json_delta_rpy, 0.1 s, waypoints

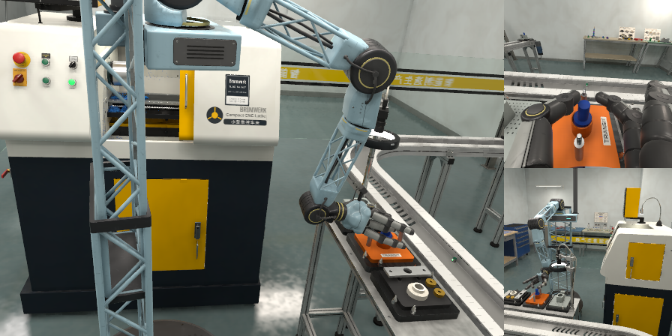R 746 -85 120, 97 -16 -20, -16 -99 1, 25, tips 0 -25 175, 30 108 170, 0 23 177, -30 95 176. Base. Camera -124 -1000 799, 34 84 -42, 94 -33 9

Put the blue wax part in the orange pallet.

{"arm": {"position": {"x": -9.6, "y": -40.4, "z": 14.0}, "rotation": {"roll": -0.3, "pitch": 4.0, "yaw": 3.4}, "grip": 0.32, "thumb": {"thumb_x": 0.0, "thumb_y": -13.8, "thumb_z": 0.0}, "index": {"index_x": 0.0, "index_y": 10.4, "index_z": -7.8}, "middle": {"middle_x": 0.0, "middle_y": 12.8, "middle_z": 0.0}, "ring": {"ring_x": 0.0, "ring_y": 19.8, "ring_z": -10.9}}, "base": {"forward": 0.6, "left": 0.0, "turn_left": 0.0}}
